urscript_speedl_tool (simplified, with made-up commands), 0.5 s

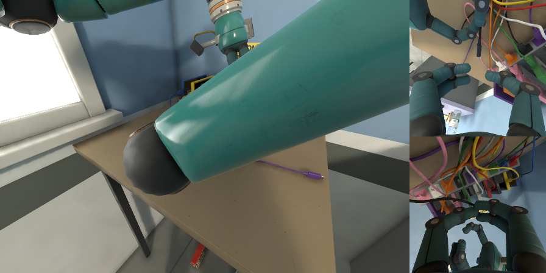R 18 149 339, 26 21 94, -89 -33 32, 0, tips 0 -7 129, 12 3 130, -12 4 131. L 86 99 336, 30 94 -16, 4 15 99, 23, tips 0 21 129, 12 -19 131, -12 -20 131. Base. Head 29 32. Camera 252, 0 53 85, 100 0 0

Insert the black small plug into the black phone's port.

right: speedl(in_tool([0.000, 0.000, 0.000, 0.00, 0.00, 0.00]), a=5)
right: rq_move(255)
right: set_thumb([0.000, 0.000, 0.000])
right: set_index([0.000, 0.000, 0.000])
right: set_middle([0.000, 0.000, 0.000])
left: speedl(in_tool([0.055, 0.006, 0.026, 0.24, 0.12, -0.08]), a=5)
left: rq_move(209)
left: set_thumb([0.000, 0.000, 0.000])
left: set_index([0.000, 0.000, 0.000])
left: set_middle([0.000, 0.000, 0.000])
set_base([0.000, 0.000, 0.000])
set_head([0.00, 0.00])
